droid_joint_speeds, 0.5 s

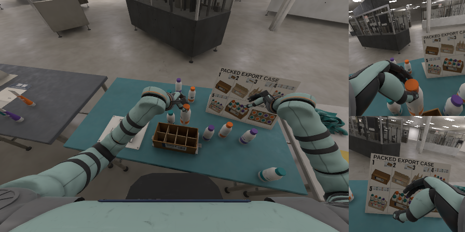R joints 4 50 4 125 60 -89 106, 449 -352 242, 38 43 -82, 75 -66 0, 45, tips 13 11 105, 20 68 105, 6 68 105. L joints 35 12 -36 120 52 -105 105, 414 -51 256, 1 -58 -82, -100 0 -1, 25, tips 12 -18 105, 21 -56 106, 5 -55 105. Torso joints 407. Base. Head 0 53. Camera 70 -2 650, 59 0 -80, 0 -100 0

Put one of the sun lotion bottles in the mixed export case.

[0.00, 0.00, 0.00, 0.00, 0.00, 0.00, 0.00, 0.45, 0.000, 0.000, 0.000, 0.000, 0.000, 0.000, 0.000, 0.000, 0.000, 0.07, 0.01, -0.44, 0.01, -0.24, 0.09, 0.37, 0.87, 0.000, 0.000, 0.000, 0.000, 0.000, 0.000, 0.000, 0.000, 0.000, 0.000, 0.000, 0.000, 0.000, 0.00, 0.00]
